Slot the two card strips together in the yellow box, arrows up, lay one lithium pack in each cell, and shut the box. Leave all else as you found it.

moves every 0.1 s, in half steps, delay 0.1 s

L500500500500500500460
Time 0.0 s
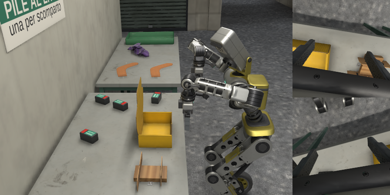C525 R570684674500600500486500401110e574641745 L541688572500600500486500401110e610647554

R490480521500496506500 L493504491491510515460
R478450553499488518500 L477510478475524540460e540542477
R471428572496482526500e539482567 L465508483466534556460e550544478
R468424578496480526500e553472572 L454502501464540556473e543536483
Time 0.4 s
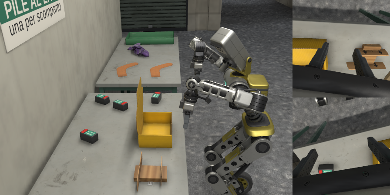C525 R567677682491600499492498400110e577640750 L538690569479597489475484404040e614652551

R468426578498482526500e553478568 L447498512462544553500e535528490
R466426576498482526500e556484562 L443494516462546551500e534518494
R466424576498482526500e558490558 L445488516462544553500
R468424576496482526500e548500554 L447480514464542556500
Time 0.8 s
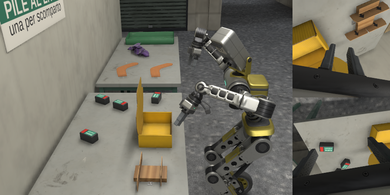C525 R559660699472596493507495400110e589635765 L526689572437575479461446426027e622658549

R469424574496482526500e541506549 L455476515464544554500
R469424574498482526500e547502543 L465474518464546552500
R469422574498482526500e543504537 L480478523462550549500
R469422574498482526500e532510530 L496486528463552545500
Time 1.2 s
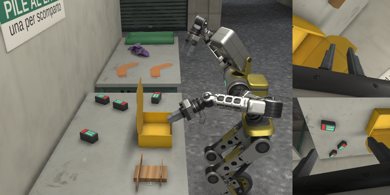C525 R553643716455588486522496403110e599636776 L517684576408538491469415458027e631659549

R469426572498482526500e522514526 L502494534463548541500
R471430568498482526500e519512519 L503498540461544539500
R478444555499486520500 L501496546461540539500
R488470527499494510500 L494492550461534537500
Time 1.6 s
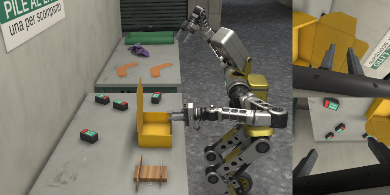C525 R546627731442578477536499407110e605638782 L518683584402508519490401493027e639671548

R496492506 L488488553461530535500
L490488555459530537500
L496488560453534539500
L506496561449540538500
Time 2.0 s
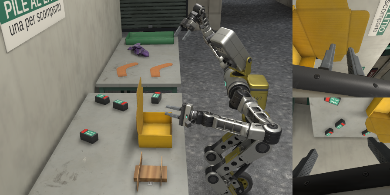C525 R546624733441577476537500407110e606638782 L516680596410491543521405523027e634690547

L516506557449544538500
L526514552451548537500
L533520546449550534500
L529524540448552530500e457466489
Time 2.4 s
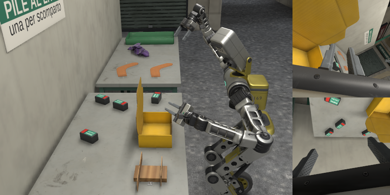C525 R546624733440577476537500407110e606638783 L520682608434490574557429542027e625702548

L524528534446550526500e447428484
L520528531444550522500e441420488
L516530529440550520500
L514530523439548516500
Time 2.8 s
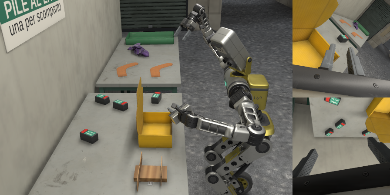C525 R546624733440577476537500407110e606638783 L525688616467516593584461537027e614690545

L517530519439546514500
L519528513437544514500
L524524508435542511500
L528520500433540513500
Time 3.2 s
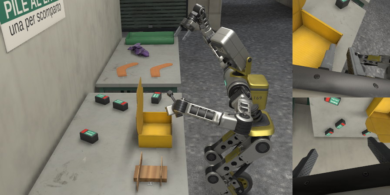C525 R546624733440577476537500407110e606638783 L529694619494557582597485518027e600677547

L531518490433538515500
L533514482433534515500e477450518
L534510476433532515500
L536510471431534515500
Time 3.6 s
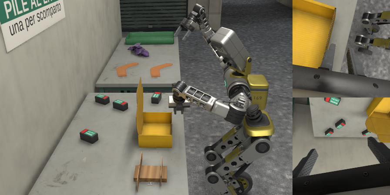C525 R546625733441577476537500407110e606638783 L536698616503590542600500493027e592666552

L536510469431534511500
L526504476449524506500
L511500491478510502500
R500500500 L502500498
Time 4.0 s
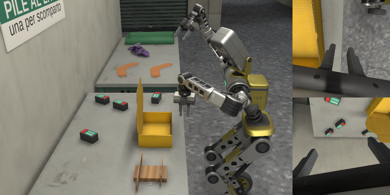C525 R546624733441577476537500407110e606638783 L542699611500600500596500473027e588658556

L500500500500500500500
hold
B500500502
B500500508
B500500516
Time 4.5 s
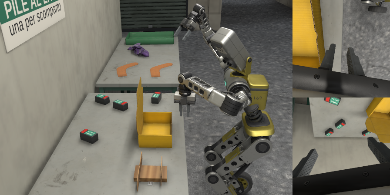C525 R546624733441577476537500407110e606638783 L543699611500600500596500473027e588657556

B500500525
R500500498 B500500533
L500500498 B500500540
B500500546
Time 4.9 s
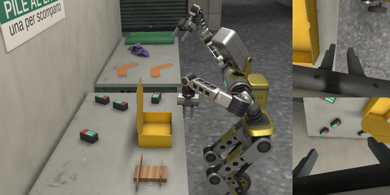C525 R541625726442577472544500410110e598638780 L547699604500600500598500480027e597657553

B500500553
B500500559
R498500498 B500500564
B500500569
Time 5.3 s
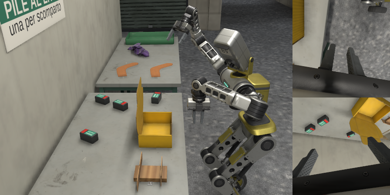C525 R534625710448577463558500418110e581638772 L559699590500600500600500496027e616657547

L502502498 B500500573
B500500576
L500500500 B500500579
B500500581
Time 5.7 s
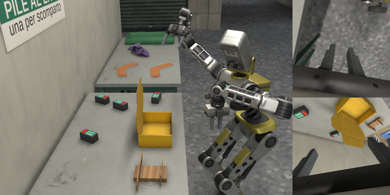C525 R528625685457577452574500433110e560638756 L580700574500600500598500518027e645658545

B500500581
B500500581
B500500580
B500500579
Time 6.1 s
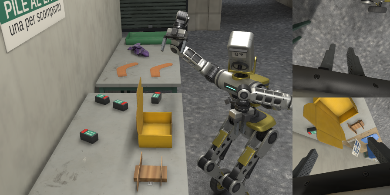C525 R529625657470577443589500454110e542638734 L607699562500600500591500542027e677657550

B500500576
B500500573
B500500569
B500500565
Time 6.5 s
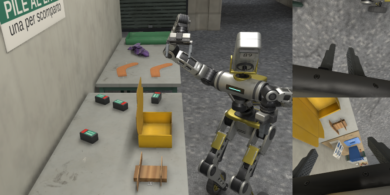C525 R536625631485577438597500476110e531638709 L633699557500600500578500562027e704657563

B500500559
B500500553
R500500502 B500500547
B500500540
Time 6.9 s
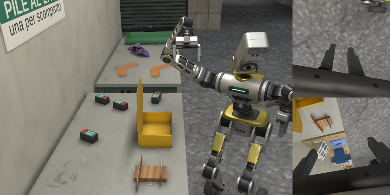C525 R545625612496577436600500494110e526638688 L655699558500600500566500575027e724657577

B500500532
L498500500 B500500525
B500500517
R498500502 L498500500 B500500509
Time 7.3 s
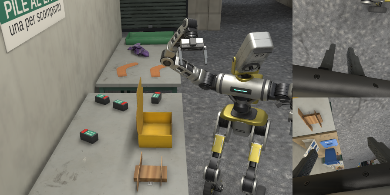C525 R552625603503577436600500505110e525638676 L667700560500600500557500582027e733657586

B504500502
B515500500
B530500500
B544500500
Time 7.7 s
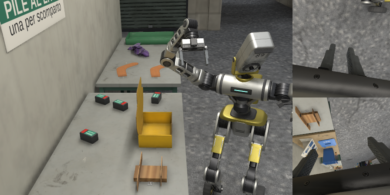C525 R552624600504577436600500506110e523638672 L667699559500600500556500583027e733657585

B553500500
B556500500
B553500500
B545500500
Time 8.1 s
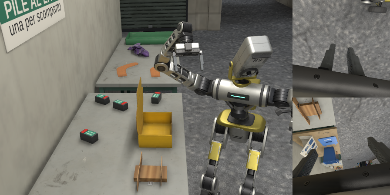C525 R542625580504577436600500506110e514638653 L657700539500600500556500583027e723657565

B532500500
B517500500
B505500498
B501500492
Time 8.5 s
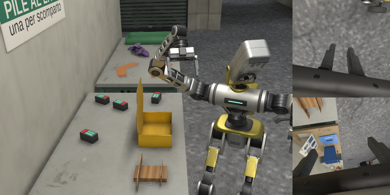C525 R535625566504577436600500506110e507638639 L650700525500600500556500583027e717657552

B504500482
B509500472
L496500498 B514500463
R498500500 B517499455
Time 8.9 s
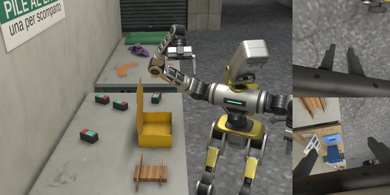C525 R531624569501577436600500501110e506638643 L644699522500600500560500580027e711657545

B519499448
R498500502 B520499441
B522499435
B524498430
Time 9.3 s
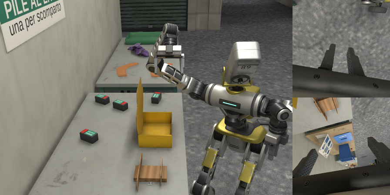C525 R517624578491577437599500485110e505638655 L621699513500600500572500569027e691657525

L498500500500502500500 B526498426
B527498423
R500500502 B527498421
B527498421
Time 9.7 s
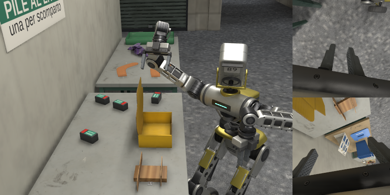C525 R500624594477577440593500463110e505638671 L587699507500600500586500551027e658657503

B527498421
B526498423
B525498426
R500500500 B524499429
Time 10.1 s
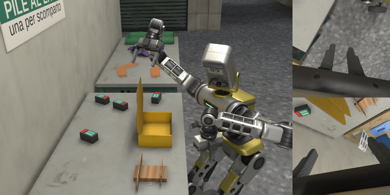C525 R487624615463577448581500442110e510638689 L550699510500600500596500528027e618657489

B523499434
B521499440
B518499447
L502500500 B516499454
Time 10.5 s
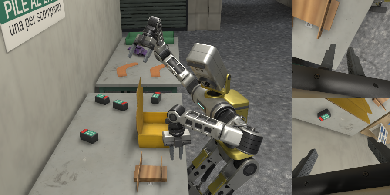C525 R479625634453577456568500427110e518638702 L520699519500600500600500508027e582657484

B513499463
R500500498 B510500472
B506500480
L502500498 B503500489
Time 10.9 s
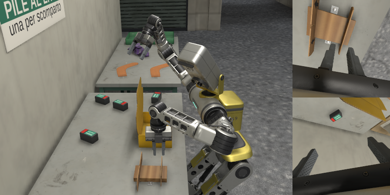C525 R477625646448577462559500419110e523638709 L504700527500600500600500496027e561657485

R500500498 L502500498500498500500
hold
hold
hold
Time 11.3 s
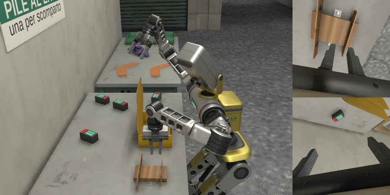C525 R477624648447577463557500418110e524638710 L502700528500600500600500495027e558657485

hold
L462526493500502500500
L425550489
L411560488500504500500
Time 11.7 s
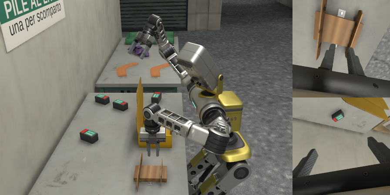C525 R477624648447577463557500418110e524638710 L496703527500600500600500494027e556657485

L417556488
L448534492
L482512497
hold
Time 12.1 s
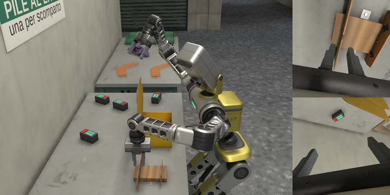C525 R477625648447577463557500418110e524638710 L482713525501600500600499493027e545657490

L500500500
L500506500e502494502
L500532500
L500556500
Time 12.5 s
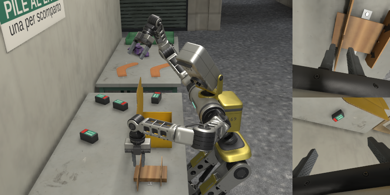C525 R477625648447577463557500418110e524638710 L482714525500600500600500493027e545657490

L500548500
L500524500500502500474
L500508500
hold
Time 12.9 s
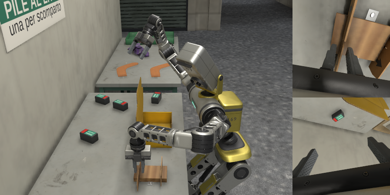C525 R477624648447577463557500418110e524638709 L482722525500600500600500492007e544659489

hold
L500496500
L500472500
L500446502
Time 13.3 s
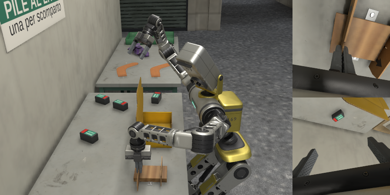C525 R477625648447577463557500418110e524638709 L482721525500600500600500492002e544659489

L505434514
L514438533
L526448560e497466516
L536458585e490460521
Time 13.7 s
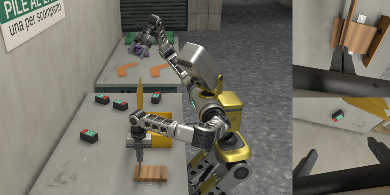C525 R477625648447577463557500418110e524638709 L484708530500600500600500492002e545655490

L541470597e484464525
L541480601e478466530
L539486603e473462540
L535486605
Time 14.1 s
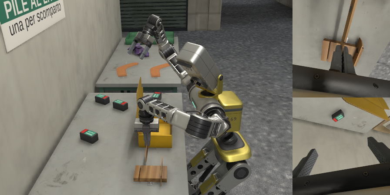C525 R477625648447577463557500418110e524638710 L493702551500600499600500492002e542647496

L528492608
L522496610
L518500612e454464579
L514502611e458466587
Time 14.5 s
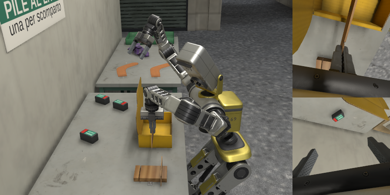C525 R477625648447577463557500418110e524638709 L499700575500600499600500492002e533639509

L512504611e459474591
L510504611e461482593
L510504613e467486598
L509506605e475492592
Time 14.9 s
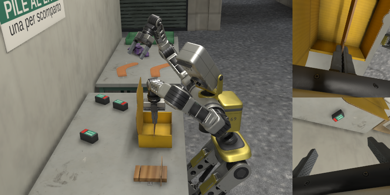C525 R477624648447577463557500418110e524638709 L502701600500600499600500492002e524632530

L505504565
hold
hold
hold
